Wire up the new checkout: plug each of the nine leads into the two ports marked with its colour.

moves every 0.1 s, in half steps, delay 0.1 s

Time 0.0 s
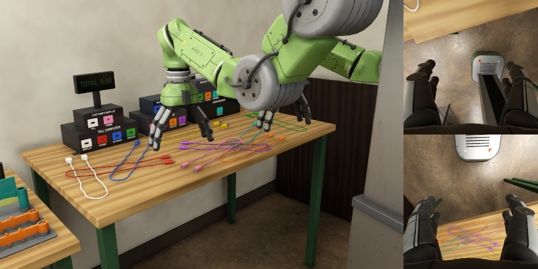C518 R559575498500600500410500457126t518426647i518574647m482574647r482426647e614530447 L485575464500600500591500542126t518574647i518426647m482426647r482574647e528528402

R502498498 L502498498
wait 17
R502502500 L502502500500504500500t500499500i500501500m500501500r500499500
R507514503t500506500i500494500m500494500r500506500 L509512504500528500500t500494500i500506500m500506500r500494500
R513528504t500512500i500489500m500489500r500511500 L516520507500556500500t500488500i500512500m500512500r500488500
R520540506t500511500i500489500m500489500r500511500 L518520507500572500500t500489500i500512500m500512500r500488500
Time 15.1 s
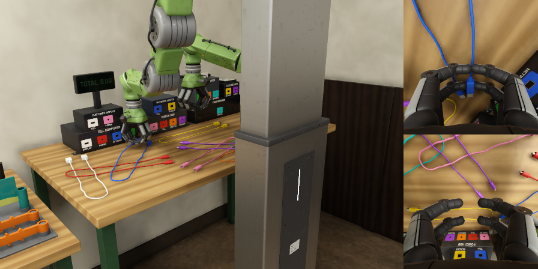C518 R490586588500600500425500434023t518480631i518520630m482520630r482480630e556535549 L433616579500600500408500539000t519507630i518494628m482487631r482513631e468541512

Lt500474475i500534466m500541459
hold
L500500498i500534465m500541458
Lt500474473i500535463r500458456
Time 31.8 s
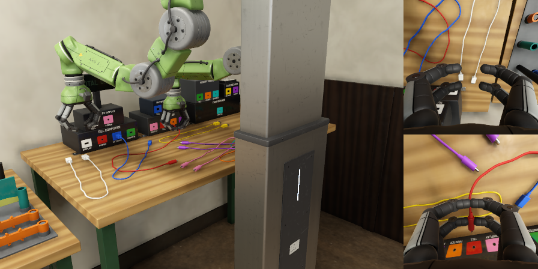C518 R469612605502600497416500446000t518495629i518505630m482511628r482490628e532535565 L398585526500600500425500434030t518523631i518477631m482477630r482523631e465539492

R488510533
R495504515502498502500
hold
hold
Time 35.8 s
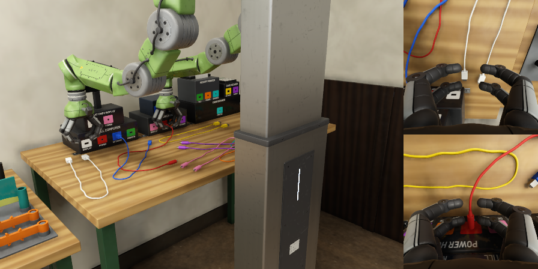C518 R460614621501600498424500435025t518479631i518520630m482520630r482480631e518529577 L393602541501600500425500434030t518523631i518477631m482477630r482523631e458540499

R517418482m500498500r500501500e525504481 L491538538
R527404472i500499500e531506473 L495524527
R540408457r500501500 L499510515
R554424442500498500500
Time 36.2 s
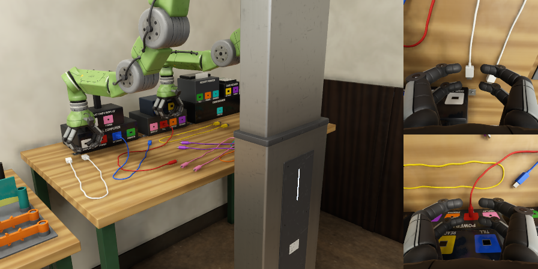C518 R463599618501600499424500435025t518480631i518521631m482521631r482479631e524530572 L390612550501600500425500434030t518523631i518477631m482477630r482523631e453538505

R564446432
R564464430500498500500
R554480442500498500500
R540490457
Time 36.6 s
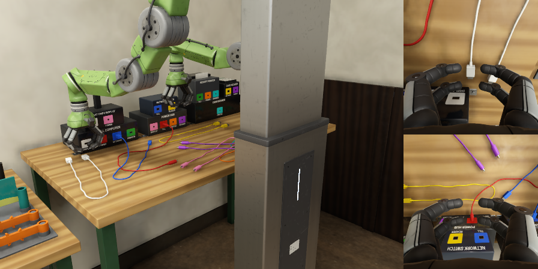C518 R475586605500600500424500435025t518480631i518520631m482520631r482480631e538532561 L390612550500600500425500434030t518523631i518477631m482477630r482523631e452538505

R522498477
hold
hold
R502498500500500500500
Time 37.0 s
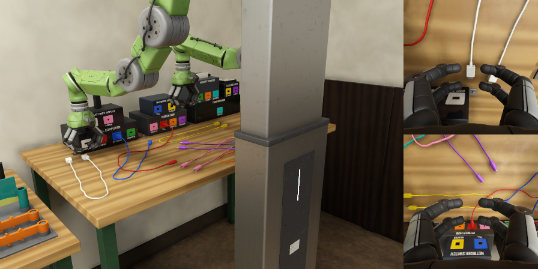C518 R480585599500600500425500434025t518480631i518520631m482520631r482480631e544532557 L390612550500600500425500434030t518523631i518477631m482477630r482523631e452538505

hold
L504500497
L513512491
L521528484500502500500
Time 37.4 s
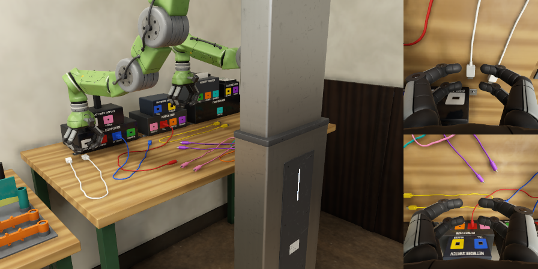C518 R480585599500600500425500434025t518480631i518520631m482520631r482480631e544532557 L390612550500600500425500434030t518523631i518477631m482477630r482523631e452538505

L516540487
L505542495t500497500i500503500m500503500r500497500
L502532502t500494498i500507497m500507497r500493497
L504520501t500498500i500502500m500502500r500498500
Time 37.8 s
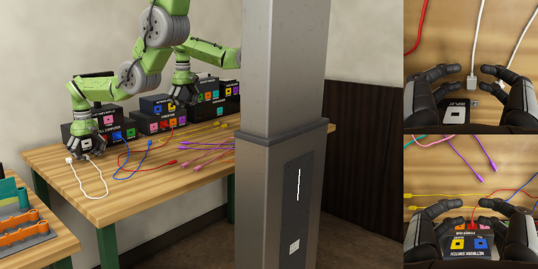C518 R480585599500600500425500434025t518480631i518520631m482520631r482480631e544532557 L393620548500600500424500435029t518523631i518477631m482477630r482523631e454539504

Lt500496498i500507497m500507497r500493497
L502502500t500502500i500498501m500498501r500501501
Lt500502501m500498501r500502501
Lt500503502
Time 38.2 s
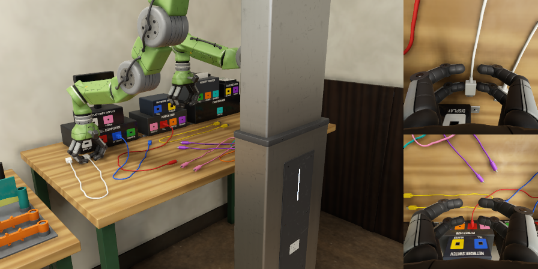C518 R480585599500600500425500434025t518480631i518520631m482520631r482480631e544532557 L393623548500600500424500435019t518518629i518483629m482483629r482517629e453539504

L502500498t500499502i500501502m500501502r500499502
Lt500495501i500504501m500504501r500496501
hold
Lt500496500i500505500m500505500r500495500
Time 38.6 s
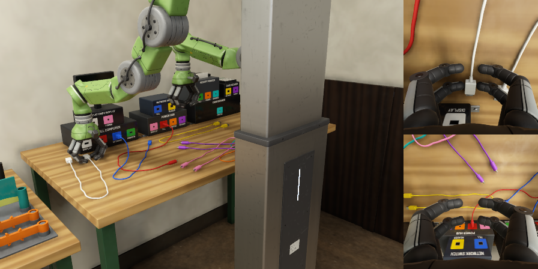C518 R480585599500600500425500434025t518480631i518520631m482520631r482480631e544532557 L393622549500600500424500435020t518518631i518482630m482482631r482518631e453539504

Lt500497500i500505500m500499500r500501500
Li500505500r500501500
Lt500497500i500505500m500499500
Lt500497500i500505500
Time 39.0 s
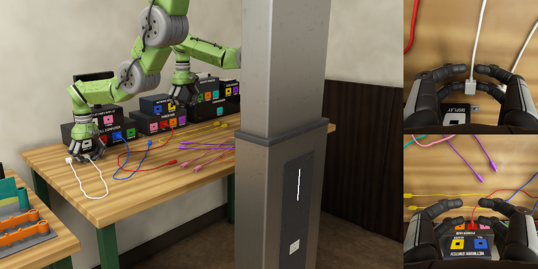C518 R480585599500600500425500434025t518480631i518520631m482520631r482480631e544532557 L393622548500600500424500435010t518513630i518488630m482483630r482517630e453539504

Li500504500
Lt500497500i500504500
Li500504500
Lt500497500i500504500
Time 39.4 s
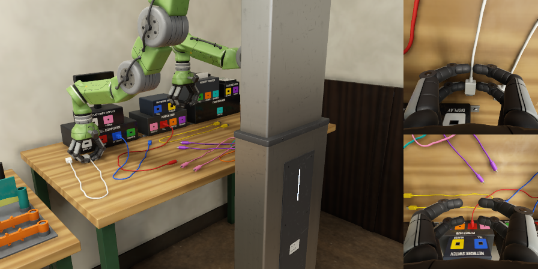C518 R480585599500600500425500434025t518480631i518520631m482520631r482480631e544532557 L393622548500600500424500435001t518510630i518493630m482482630r482517630e453539504

Lt500497500i500505500
hold
Lt500501500i500503500
Lt500490493i500516489m500517491r500483491
Lt500480484i500529473m500531477r500469477
Lt500473475i500535459m500537464r500463464
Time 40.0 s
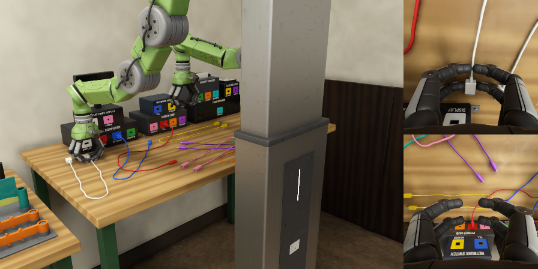C518 R480585599500600500425500434025t518480631i518520631m482520631r482480631e544532557 L393622549500600500424500435000t518509630i518495630m482484630r482516630e453539505

Lt500475477i500534462m500537465r500463465
L504496497t500477479i500534463r500462465
L504490497m500538465
L502478498t499477479i500536462r500461464
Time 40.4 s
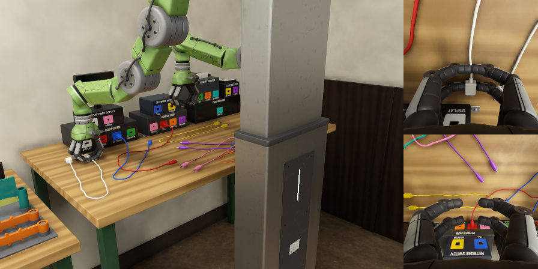C518 R480585599500600500425500434025t518480631i518520631m482520631r482480631e544532557 L393623548500600500424500435000t519504627i518496628m482484629r482516629e454539504

L504470497m500539464
L505468497
L504468497t499476478r500461463
L504478497m500539463
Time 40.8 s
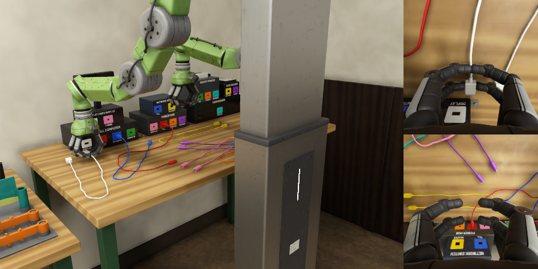C518 R480585599500600500425500434025t518480631i518520631m482520631r482480631e544532557 L394617548500600500424500435000t519505628i518496629m482485630r482515630e455540503

Lr500461462
Lt502475478
hold
L504496499m500539462
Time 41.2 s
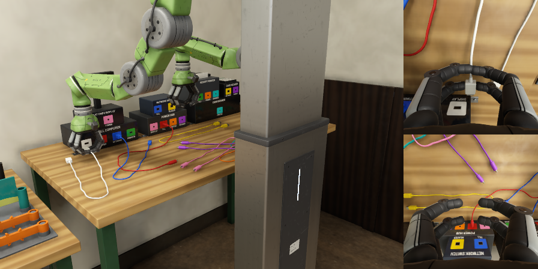C518 R480585599500600500425500434025t518480631i518520631m482520631r482480631e544532557 L394615548500600500424500435000t517505629i518497629m482485630r482515630e456540503

L515482503t499474477
L526470509500498502500
L528478517503496504500i500536460
L523498522503496505500t501475476
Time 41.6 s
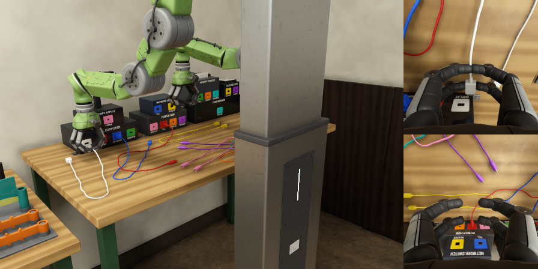C518 R480585599500600500425500434025t518480631i518520631m482520631r482480631e544532557 L396612549499600500424500434000t518505630i518497630m482485630r482515630e458540502

L509514525
L496520521500500502500
L494514511t499474476
Lt498474476
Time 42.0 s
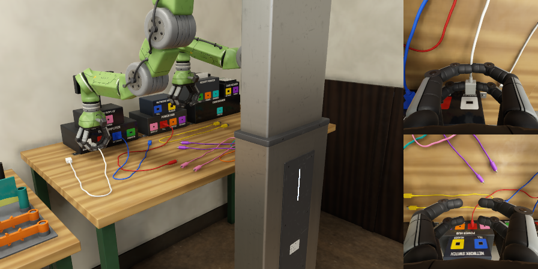C518 R480585599500600500425500434025t518480631i518520631m482520631r482480631e544532557 L398614554497600501426498433000t520506630i518497629m482485630r482515630e459540503

hold
hold
L502498500
hold
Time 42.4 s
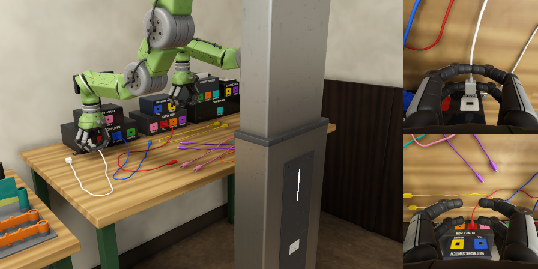C518 R480585599500600500425500434025t518480631i518520631m482520631r482480631e544532557 L398614554497600502426498433000t518505630i518497630m482485630r482515630e459540503

hold
L493500507500500498500
R502500498 L485498517498500498500
L484496520498500498500
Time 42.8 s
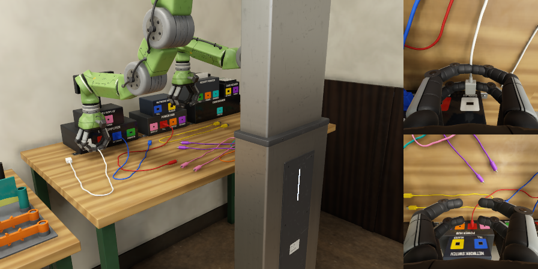C518 R480585599500600500425500434025t518480631i518520631m482520631r482480631e544532557 L397615555497600501426499433000t517505630i518497630m482485630r482515630e458540504

L487496517
L492498512
L495498507
L497498505
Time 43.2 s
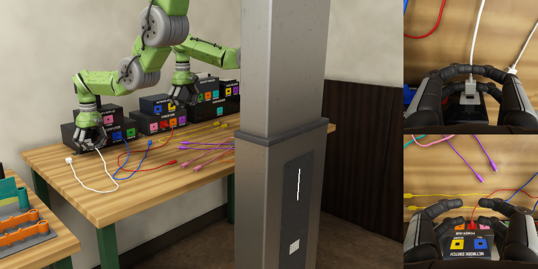C518 R480585599500600500425500434025t518480631i518520631m482520631r482480631e544532557 L394614559498600500426499433000t517505630i518497630m482485630r482515630e453537509

L497496505
L495496505
L495496507
L494496509
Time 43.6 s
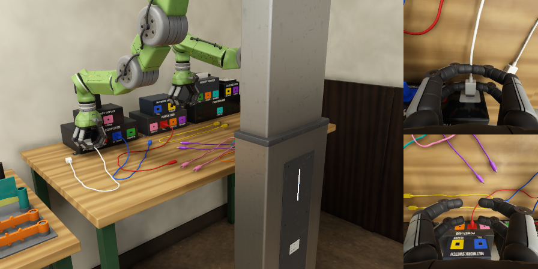C518 R480585599500600500425500434025t518480631i518520631m482520631r482480631e544532557 L393614559498600500425499433000t517505630i518497630m482485630r482515630e452536510

L492496512
hold
L494494509
hold
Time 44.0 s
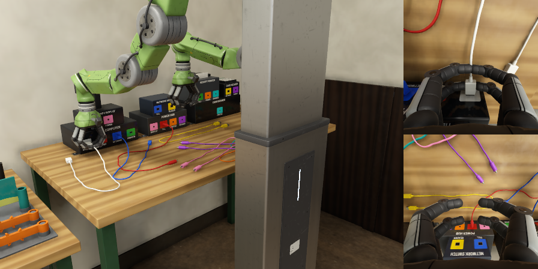C518 R480585599500600500425500434025t518480631i518520631m482520631r482480631e544532557 L393614560498600500425499433000t517505630i518497630m482485630r482515630e451535511

hold
L490494512
L489492515
L485492517
L485492517
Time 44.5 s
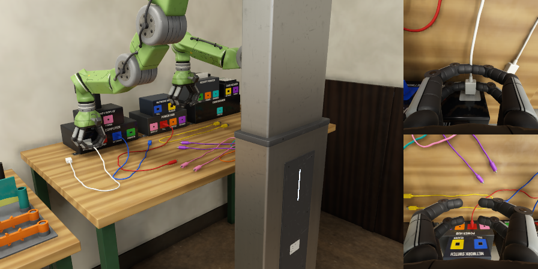C518 R480585599500600500425500434025t518480631i518520631m482520631r482480631e544532557 L392614561498600500426499433000t517505630i518497630m482485630r482515630e450535511

L487490517
L485490519
hold
L487492517
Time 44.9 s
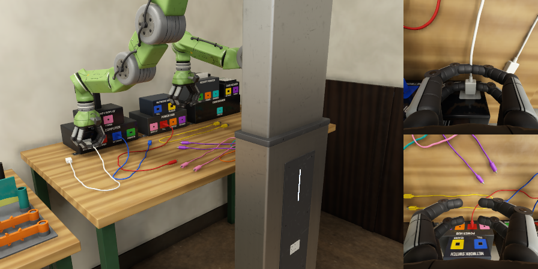C518 R480585599500600500425500434025t518480631i518520631m482520631r482480631e544532557 L392614561499600499425499434000t517505630i518497630m482485630r482515630e449534513

L492494510
L497498505
L498498502
hold
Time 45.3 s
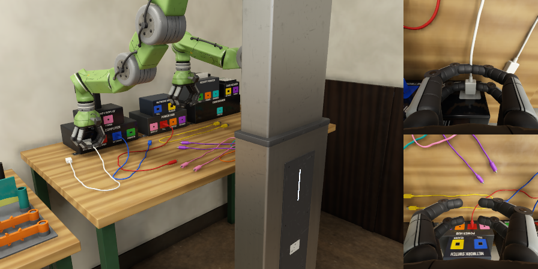C518 R480585599500600500425500434025t518480631i518520631m482520631r482480631e544532557 L392614561498600500425499434000t517505630i518497630m482485630r482515630e450535512

hold
hold
R505516493500494500500 Lt501478479i500533465m500537467r500463467
R507536484500484500500 Lt501492491i500517485m500523484r500477484
